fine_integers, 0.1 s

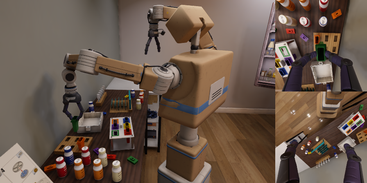R 380 -136 513, 2 0 -100, 0 100 0, 126, tips 0 -74 146, 0 74 147. L 452 456 216, 1 1 -100, 76 65 1, 19, tips 0 18 146, 0 -18 146. Base. Camera -380 870 683, 63 -70 -35, -75 -67 -1
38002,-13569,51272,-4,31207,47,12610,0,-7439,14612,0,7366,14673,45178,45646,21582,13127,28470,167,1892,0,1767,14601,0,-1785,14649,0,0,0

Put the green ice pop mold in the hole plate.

37977,-13602,51274,1,31194,49,12610,0,-7436,14613,0,7360,14675,42045,41753,23259,12658,28771,83,418,0,514,14101,0,147,13902,-5,-1,5
